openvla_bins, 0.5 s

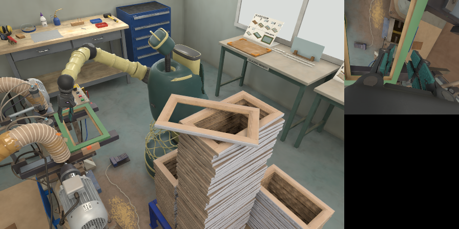R -631 17 1438, -22 84 49, -80 13 -58, 42. Base. Camera 1153, 0 -78 -62

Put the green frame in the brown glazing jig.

109 165 140 154 153 97 95 128 128 128
